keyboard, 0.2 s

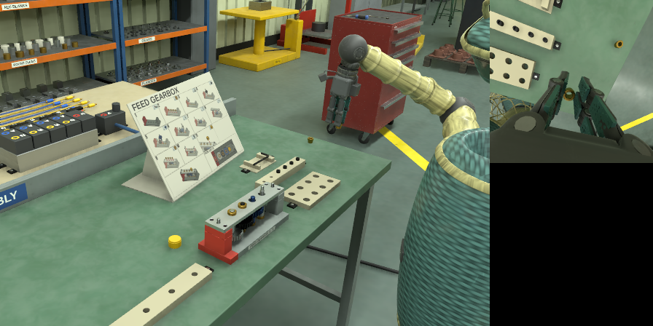R 322 540 1482, -9 99 7, 55 -1 84, 21. Base. Camera 1527, 2 44 90, 100 -4 0

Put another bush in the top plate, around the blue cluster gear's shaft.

> a26 s39 q8 x21
